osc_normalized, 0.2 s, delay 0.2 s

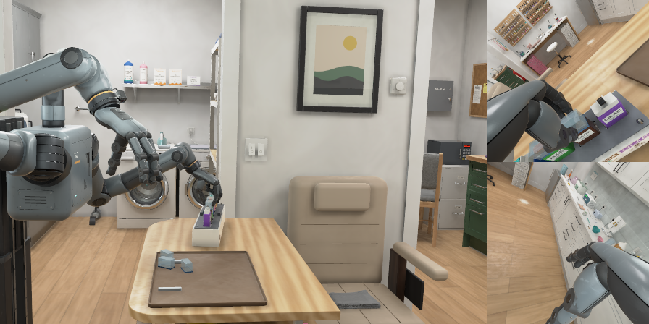R 349 -453 1261, 0 1 -100, 83 -55 0, 96, tips 17 -13 122, 29 106 123, 6 107 125, -18 107 121. L 494 462 1008, 3 2 -100, -100 7 -3, 18, tips 16 -28 123, 25 -62 125, 6 -63 124, -14 -42 57. Base. Camera 521 -1506 1424, 5 99 -13, 100 -5 3

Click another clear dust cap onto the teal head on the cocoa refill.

[0.000, 0.000, 0.000, 0.000, 0.000, 0.000, -1.00, 0.000, 0.000, 0.000, 0.000, 0.000, 0.000, 0.000, 0.000, 0.000, 0.000, 0.000, 0.000, 0.000, 0.000, 0.081, 0.000, 0.000, 0.000, 0.52, 0.001, 0.014, 0.002, 0.000, -0.007, 0.001, 0.000, -0.007, 0.001, 0.000, 0.000, 0.000, 0.000, 0.000, 0.000]
